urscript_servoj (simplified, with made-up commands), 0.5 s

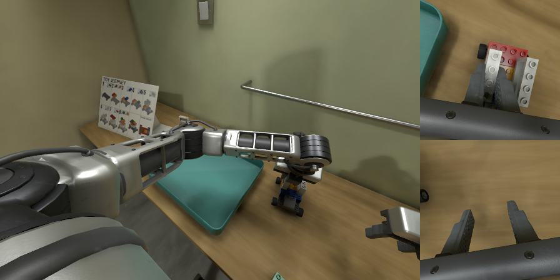R joints 57 53 -60 118 -118 90 49, 441 -211 864, 27 4 -96, 13 -99 0, 46. L joints 68 12 -78 87 -136 90 78, 523 12 838, 42 6 -91, 14 -99 0, 14. Torso joints 361. Base. Head 35 38. Camera 110 49 1246, 64 45 -62, 57 -82 0
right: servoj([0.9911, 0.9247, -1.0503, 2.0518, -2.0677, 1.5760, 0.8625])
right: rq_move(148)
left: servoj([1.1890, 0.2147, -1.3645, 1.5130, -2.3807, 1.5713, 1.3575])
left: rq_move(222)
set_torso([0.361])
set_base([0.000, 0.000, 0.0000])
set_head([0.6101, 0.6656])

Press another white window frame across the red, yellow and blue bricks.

right: servoj([0.9921, 0.9206, -1.0513, 2.0411, -2.0665, 1.5747, 0.8565])
left: servoj([1.1577, 0.1976, -1.3826, 1.4510, -2.3862, 1.5310, 1.3408])
left: rq_move(255)
set_base([0.000, 0.000, 0.0004])
